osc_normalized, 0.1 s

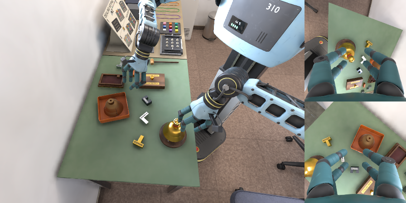R 492 -213 220, 47 3 -88, 6 -100 0, 35, tips 19 -26 131, 19 25 131, -19 25 131, -19 -25 131. L 433 96 244, 32 -11 -94, 83 -45 33, 41, tips 18 29 131, 19 -28 131, -19 -29 131, -19 28 131. Base. Camera 690 212 749, -34 -45 -83, -81 59 1

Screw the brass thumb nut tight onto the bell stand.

[0.000, 0.000, 0.000, 0.000, 0.000, 0.000, 0.38, 0.000, 0.000, 0.000, 0.000, 0.000, 0.000, 0.000, 0.000, 0.000, 0.000, 0.000, 0.000, 0.003, 0.020, 0.010, -0.014, -0.027, 0.019, 0.27, 0.000, 0.000, 0.000, 0.000, 0.000, 0.000, 0.000, 0.000, 0.000, 0.000, 0.000, 0.000, 0.000, 0.000, 0.000]
